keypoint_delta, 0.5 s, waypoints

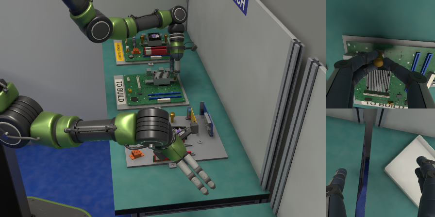R 104 753 763, 61 79 -4, 28 -26 -93, 126, tips 0 -75 146, 12 74 147, -12 74 147. L 69 858 1469, -1 100 9, 12 9 -99, 7, tips 0 11 144, 12 -13 146, -12 -12 145. Base. Camera 920, 1 58 81, 100 -2 0

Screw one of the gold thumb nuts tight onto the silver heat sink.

R500500500 L501488497501502483495499517t500510501i500492500m500491501 B500500500
